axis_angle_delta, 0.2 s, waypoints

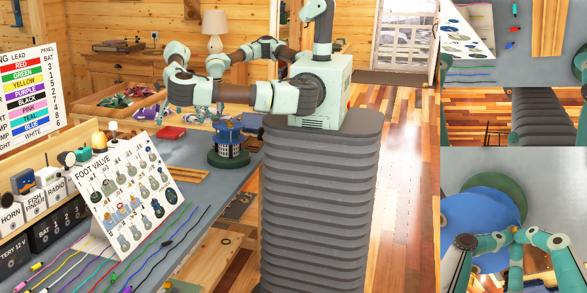R 511 -212 978, 0 0 -100, 66 -75 0, 3, tips 0 -9 142, 9 4 143, -6 8 143. L 513 136 1083, 0 0 -100, 48 -88 0, 142, tips 0 88 144, 76 -44 143, -76 -44 143. Base. Camera -235 1593 1601, 35 -86 -36, -93 -37 -1

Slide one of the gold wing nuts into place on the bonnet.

right position: -0.1 0.1 -0.2; rotation: 0.00 0.00 -1.00 18.5; gripper: 0.0; thumb: 0.0 1.1 -0.6; index: -1.8 -0.9 -1.3; middle: 1.5 -1.4 -1.2
left position: 0.0 0.1 0.0; rotation: -0.08 0.99 0.08 0.1; thumb: 0.0 0.1 0.0; index: 0.0 0.1 0.1; middle: 0.0 0.0 0.0
base: 0.0 0.0 0.0
